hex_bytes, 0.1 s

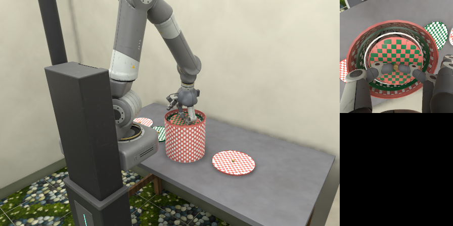R 56 540 1127, -6 99 14, -43 -15 89, 11, tips 0 -19 157, 30 120 161, 0 14 160, -30 117 163. Base. Camera 718, -1 41 91, 100 3 0

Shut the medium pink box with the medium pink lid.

8007F982C800800800F26800800800800800800800800800800800800800800800
